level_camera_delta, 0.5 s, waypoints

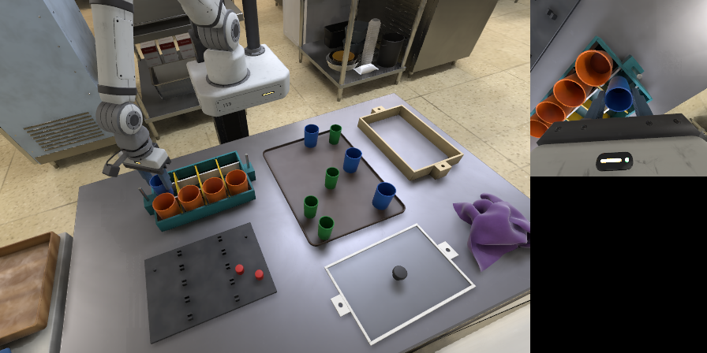R -335 559 469, 0 100 0, -96 0 29, 46. Base. Camera 649, -5 76 65, 100 7 0

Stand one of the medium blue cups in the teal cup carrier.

R501528500499500501510 B500500500
